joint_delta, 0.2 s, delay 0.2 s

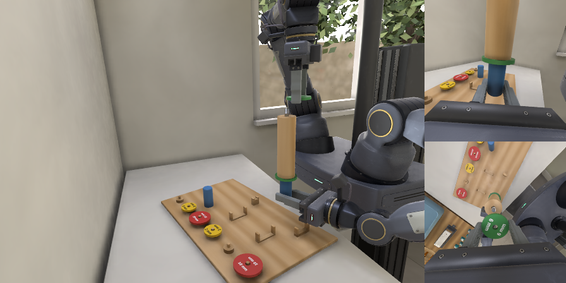R joints -45 41 25 70 -24 91 -65, 318 155 366, 0 0 -100, -69 -72 0, 55. L joints 90 76 45 128 32 31 18, 340 132 100, 48 -88 0, -88 -48 0, 31. Torso joints 516. Base. Camera 669 693 438, -23 -94 -27, -97 25 -7

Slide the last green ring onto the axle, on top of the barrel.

R530496493522492482475490 L500500500500500501500469 B500500500
